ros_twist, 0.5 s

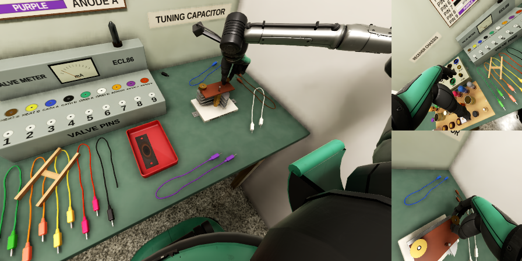R 506 -380 901, 2 1 -100, 53 -85 0, 18, tips 14 31 124, 24 64 125, 6 64 125, -10 43 56, -22 42 51. L 320 378 1071, 0 0 -100, -100 0 0, 96, tips 15 12 123, 21 -106 124, 4 -106 125, -13 -107 122, -28 -104 102. Base. Head -28 47. Camera 133 -36 1262, 49 -32 -81, -46 -89 7

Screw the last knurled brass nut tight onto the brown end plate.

right_twist: {linear: {x: 0.001, y: 0.000, z: 0.001}, angular: {x: 0.01, y: 0.01, z: -1.81}}
right_gripper: {position: 0.005}
right_thumb: {thumb_x: -0.006, thumb_y: -0.030, thumb_z: 0.010}
right_index: {index_x: 0.003, index_y: 0.011, index_z: 0.004}
right_middle: {middle_x: 0.001, middle_y: 0.016, middle_z: 0.007}
right_ring: {ring_x: 0.000, ring_y: 0.000, ring_z: 0.000}
right_little: {little_x: 0.000, little_y: 0.000, little_z: 0.000}
left_twist: {linear: {x: 0.000, y: 0.000, z: 0.000}, angular: {x: 0.00, y: 0.00, z: 0.00}}
left_gripper: {position: 0.096}
left_thumb: {thumb_x: 0.000, thumb_y: 0.000, thumb_z: 0.000}
left_index: {index_x: 0.000, index_y: 0.000, index_z: 0.000}
left_middle: {middle_x: 0.000, middle_y: 0.000, middle_z: 0.000}
left_ring: {ring_x: 0.000, ring_y: 0.000, ring_z: 0.000}
left_little: {little_x: 0.000, little_y: 0.000, little_z: 0.000}
cmd_vel: {linear: {x: 0.000, y: 0.000}, angular: {z: 0.000}}
head: {pan: 0.00, tilt: 0.00}
